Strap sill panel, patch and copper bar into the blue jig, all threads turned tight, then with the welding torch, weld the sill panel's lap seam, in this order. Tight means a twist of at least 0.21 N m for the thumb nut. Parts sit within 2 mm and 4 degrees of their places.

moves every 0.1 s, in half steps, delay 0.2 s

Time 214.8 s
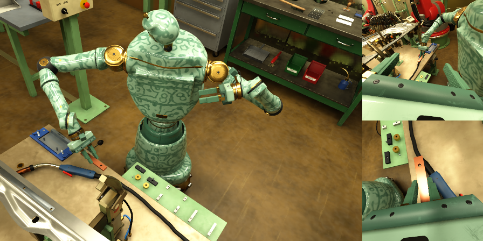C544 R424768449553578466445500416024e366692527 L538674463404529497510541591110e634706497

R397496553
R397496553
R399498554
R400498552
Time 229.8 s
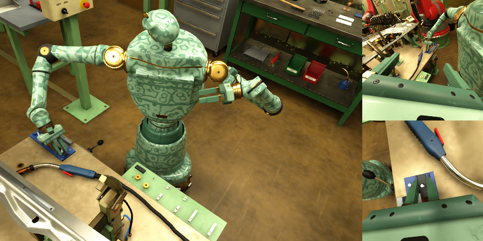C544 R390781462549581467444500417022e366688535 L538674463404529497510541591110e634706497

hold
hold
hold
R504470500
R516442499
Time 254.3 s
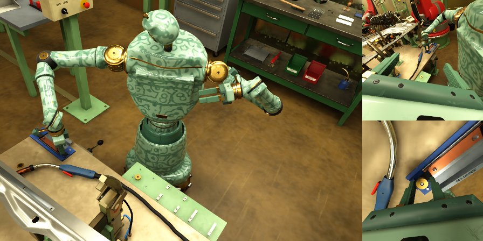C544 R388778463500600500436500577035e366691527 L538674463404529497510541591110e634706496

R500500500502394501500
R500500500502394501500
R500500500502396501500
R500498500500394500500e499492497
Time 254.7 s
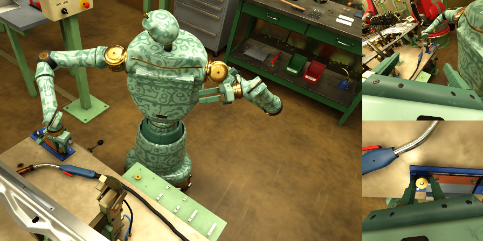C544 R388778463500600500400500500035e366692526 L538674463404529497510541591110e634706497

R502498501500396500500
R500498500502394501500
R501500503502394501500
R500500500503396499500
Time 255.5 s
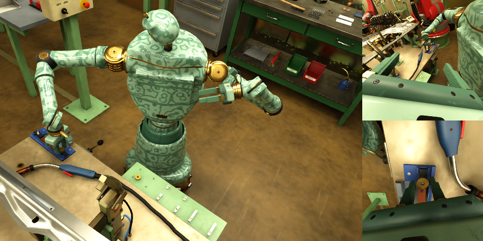C544 R387778463500600500489500401035e366691526 L538674463404529497510541591110e634706497

R502500501502394501500
R502500501502394501500
R500498500502402501500
R500498500500440500500
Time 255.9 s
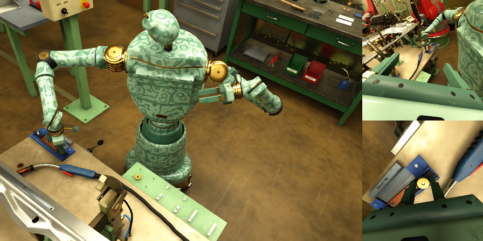C544 R388778463500600500570500429035e366691526 L538674463404529497510541591110e634706497

R499500502500478500500
hold
hold
R500498500500502500465
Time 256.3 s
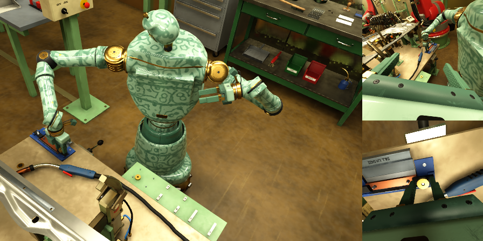C544 R387778464500600500587500450035e366691526 L538674463404529497510541591110e634706497

hold
hold
R499498502500500500500
R499498502500508500500
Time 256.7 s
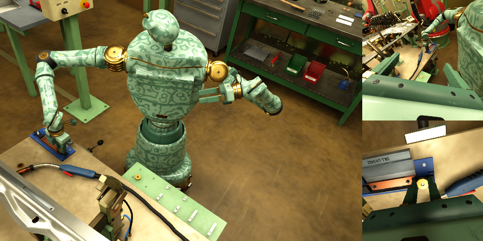C544 R388778463500600500586500450025e366691526 L538674463404529497510541591110e634706497

R499498502500544500500
R497498501500582500500
R497498501498600499500
R497498501498606499500
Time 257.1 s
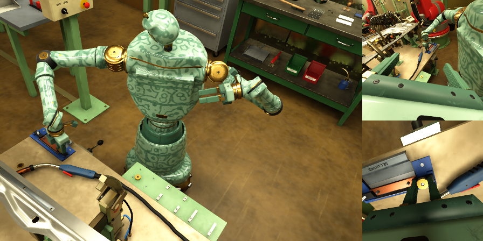C544 R388778463500600500567500426025e366691526 L538674463404529497510541591110e634706497

R496498503498608499500
R496498503497608501500
R496498503497606501500
R496498503497608501500e498492499
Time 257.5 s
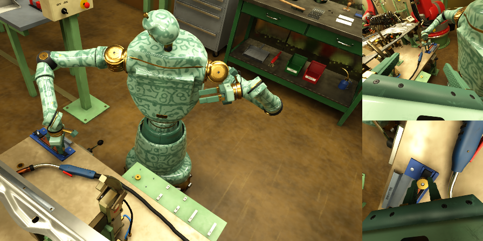C544 R388778463501600501497501400025e366691526 L538674463404529497510541591110e634706497

R496498503497608501500
R496498503497606501500
R496498503497606501500
R498498504499608502500
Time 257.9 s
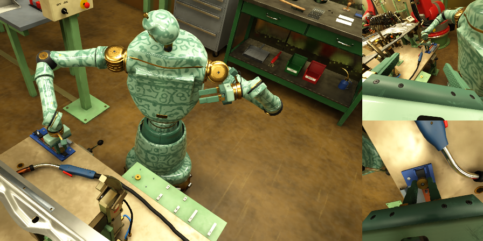C544 R388778463501600500422501438025e366691526 L538674463404529497510541591110e634706497

R498498504499608502500
R498498504499606502500
R497498505499606502500
R498498504499608502500
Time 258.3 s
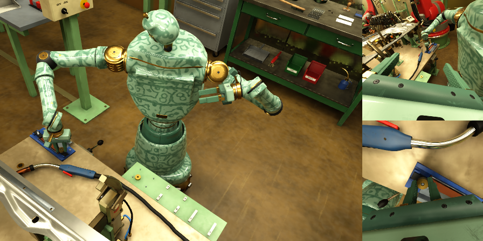C544 R388778463501600500400501501025e366691526 L538674463404529497510541591110e634706497

R498498504499608502500
R498498504497608501500
R498498504497606501500
R498498504498608499500
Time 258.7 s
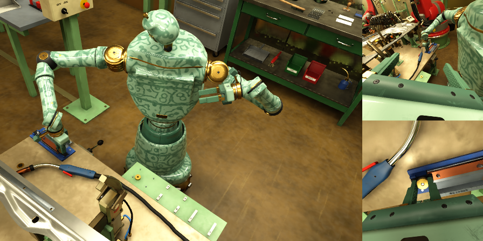C544 R388778463500600500437500578025e366691526 L538674463404529497510541591110e634706497

R498498504498608499500
R498498504498608499500
R498498504497606501500
R499498502497606501500
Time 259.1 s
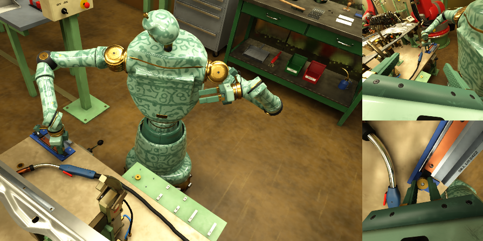C544 R388778463500600500501500600025e366692526 L538674463404529497510541591110e634706497

R499498502497608501500
R499498502497606501500
R499498502497606501500
R499498502497600501500
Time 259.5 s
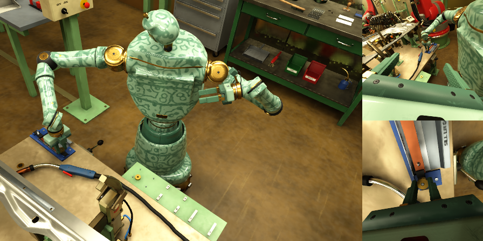C544 R388779463500600501570499571025e366692526 L538674463404529497510541591110e634706497

R497498501497564501500
R497498501497524501500
hold
hold
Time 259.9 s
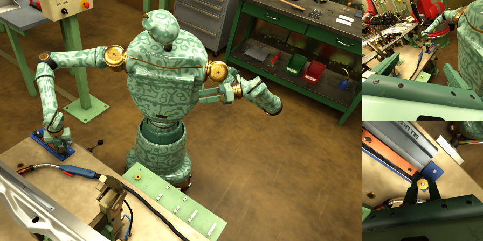C544 R388779463501600500595499531025e366692527 L538674463404529497510541591110e634706497

R497498501499500502510
hold
hold
hold
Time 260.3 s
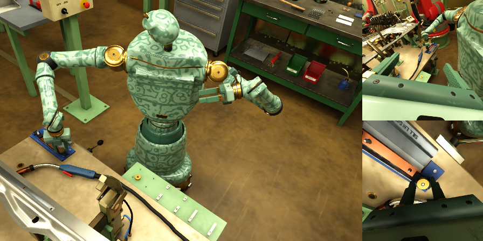C544 R387778464500600500595500530035e366692527 L538674463404529497510541591110e634706497

R502498501500492500500
R502498501500456500500
R500498500503418499500
R499500502503400499500
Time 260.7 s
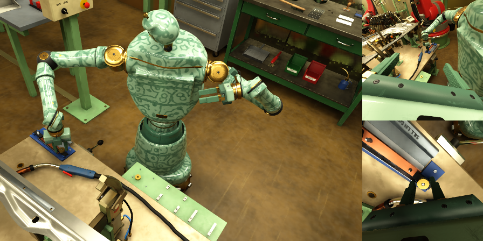C544 R388778463500600500590500543035e366692527 L538674463404529497510541591110e634706497

R500500500502396501500
R500500500502394501500
R502498501502394501500
R501498503502396501500
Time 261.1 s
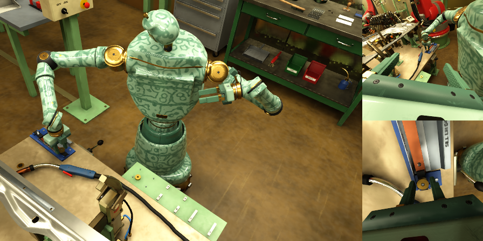C544 R388778463500600500536500593035e366692527 L538674463404529497510541591110e634706497

R499500502502396501500
R500500500502396501500
R500500500502394501500
R500498500503394499500
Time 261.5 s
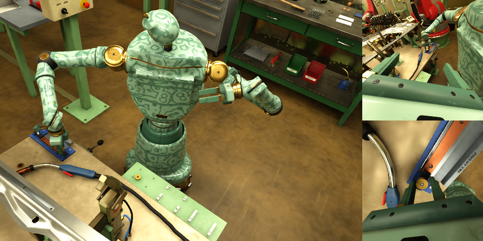C544 R388778463500600500461500592035e366692527 L538674463404529497510541591110e634706497

R499498502503394499500
R500500500502396501500
R500500500500396500500
R502498501502396501500
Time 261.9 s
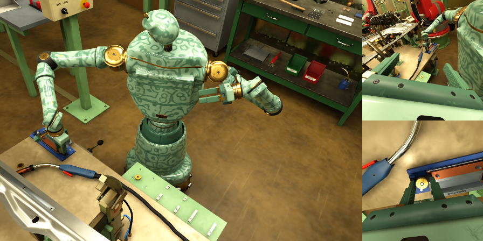C544 R387778463500600500407500538035e366692527 L538674463404529497510541591110e634706497

R499498502502396501500
R500500500502396501500
R500500500503396499500
R502498501503394499500
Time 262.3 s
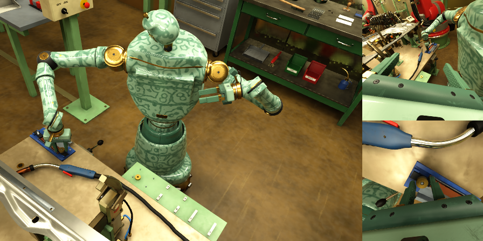C544 R387778464500600500407500463035e366692527 L538674463404529497510541591110e634706497

R500498500502396501500e499492497
R499500502502396501500
R500498500500396500500
R501500503503394499500
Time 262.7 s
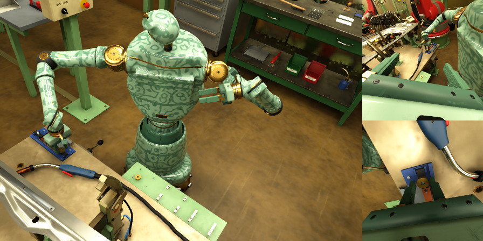C544 R387778463499600500460500408035e366691526 L538674463404529497510541591110e634706497

R500498500503396499500
R500500500502394501500
R500500500502394501500
R501500503502396501500
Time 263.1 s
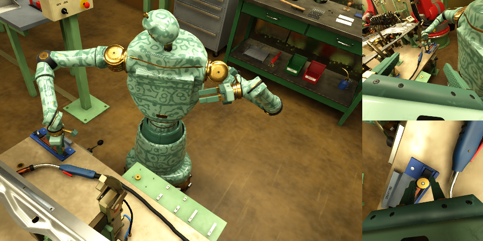C544 R388778463500600500545500411035e366691527 L538674463404529497510541591110e634706497

R501500503502402501500
R500498500502438501500
R500498500
hold
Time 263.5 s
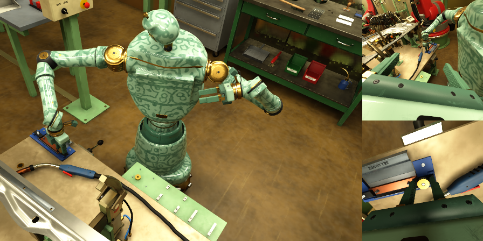C544 R388778463500600500586500449035e366691527 L538674463404529497510541591110e634706497

hold
R500500500500500500465
hold
hold
hold
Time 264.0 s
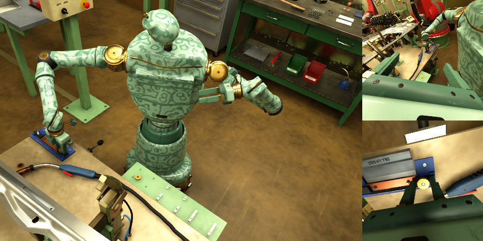C544 R388778463500600500586500449026e366691526 L538674463404529497510541591110e634706497

R499498502500508500500
R499498502500544500500
R499498502498582499500
R498498504498602499500
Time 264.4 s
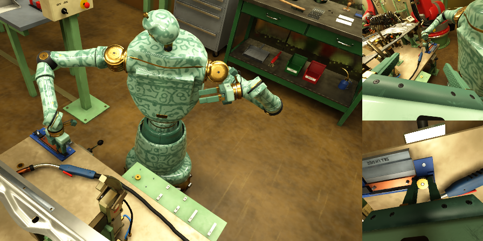C544 R388778463500600500583500444025e366692526 L538674463404529497510541591110e634706497

R498498504497606501500
R498498504497608501500
R496498503496608500500
R496498503496606500500
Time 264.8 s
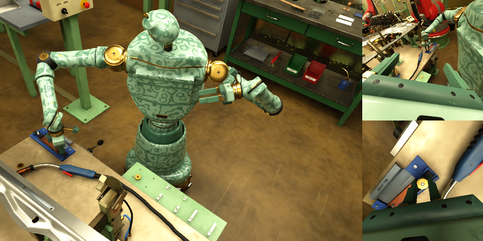C544 R388779463500600500515500401025e367692526 L538674463404529497510541591110e634706497

R496498503497606501500
R496498503497608501500
R496498503497608501500
R498498504497608501500
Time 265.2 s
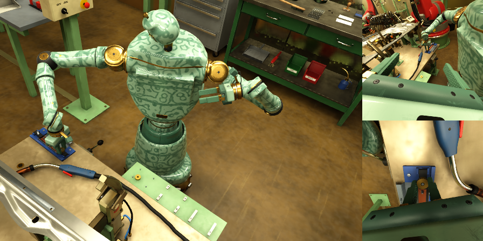C544 R388779463500600500450501413025e367692526 L538674463404529497510541591110e634706497

R498498504497608501500
R498498504497606501500e498492499
R498498504497606501500
R498498504499606502500
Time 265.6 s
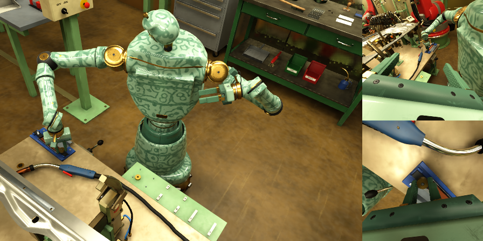C544 R388779463501600500403501474025e366692526 L538674463404529497510541591110e634706497

R498498504499606502500
R498498504497606501500
R498498504497606501500
R498498504498608499500
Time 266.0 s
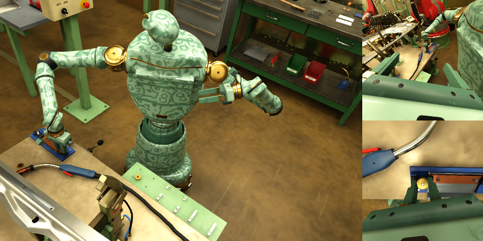C544 R388779463500600500413500549025e366692526 L538674463404529497510541591110e634706496

R498498504498608499500
R498498504498606499500
R498498504497608501500
R498498504497608501500
